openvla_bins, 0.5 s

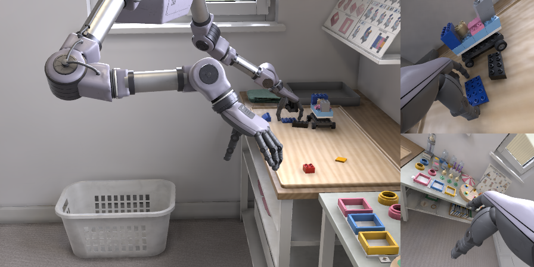R 121 59 1247, 1 94 34, 95 9 -29, 96, tips 15 -12 123, 26 105 124, 5 106 125, -16 106 122, -40 102 103. L 381 -68 2291, 1 94 34, -98 8 -20, 49, tips 15 -2 123, 24 -88 123, 5 -44 74, -11 -40 66, -27 -37 60. Base. Camera 732, -1 -94 -34

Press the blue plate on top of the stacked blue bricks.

128 128 128 128 128 128 255 128 128 128 128 128 128 128 128 128 128 128 128 128 128 128 128 129 129 128 128 128 82 128 122 126 128 135 125 128 129 127 128 127 127 128 128 127 128 128 128
